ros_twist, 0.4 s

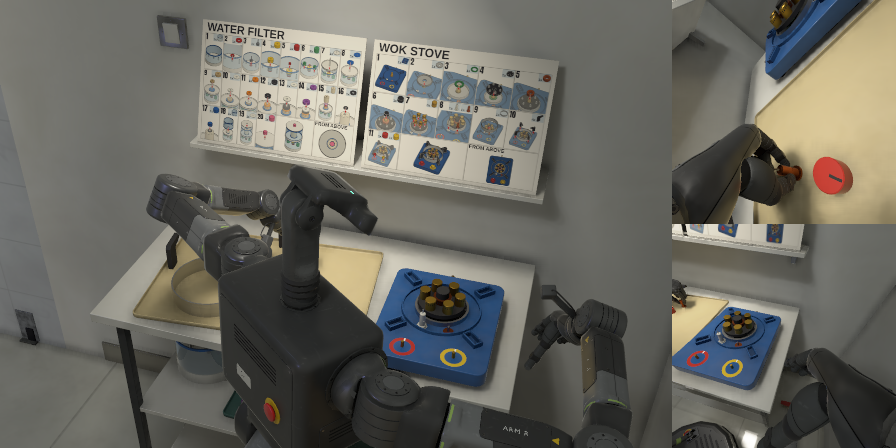R 478 -136 200, -35 36 -87, 83 55 -11, 96, tips 15 -12 123, 21 106 124, 4 106 125, -13 107 122, -28 104 102. L 375 577 32, 12 17 -98, -81 58 0, 1, tips 15 -36 124, 16 -59 125, 7 -44 69, -9 -40 62, -20 -39 56. Base. Camera -543 -887 1309, 48 68 -56, 82 -57 0

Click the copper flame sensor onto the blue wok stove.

right_twist: {linear: {x: 0.000, y: 0.000, z: 0.000}, angular: {x: 0.00, y: 0.00, z: 0.00}}
right_gripper: {position: 0.096}
right_thumb: {thumb_x: 0.000, thumb_y: 0.000, thumb_z: 0.000}
right_index: {index_x: 0.000, index_y: 0.000, index_z: 0.000}
right_middle: {middle_x: 0.000, middle_y: 0.000, middle_z: 0.000}
right_ring: {ring_x: 0.000, ring_y: 0.000, ring_z: 0.000}
right_little: {little_x: 0.000, little_y: 0.000, little_z: 0.000}
left_twist: {linear: {x: 0.000, y: -0.002, z: 0.019}, angular: {x: 0.00, y: 0.00, z: 0.00}}
left_gripper: {position: 0.000}
left_thumb: {thumb_x: 0.000, thumb_y: 0.000, thumb_z: 0.000}
left_index: {index_x: 0.000, index_y: 0.000, index_z: 0.000}
left_middle: {middle_x: 0.000, middle_y: 0.000, middle_z: -0.008}
left_ring: {ring_x: 0.000, ring_y: 0.000, ring_z: -0.007}
left_little: {little_x: -0.001, little_y: 0.000, little_z: -0.005}
cmd_vel: {linear: {x: 0.000, y: 0.000}, angular: {z: 0.000}}
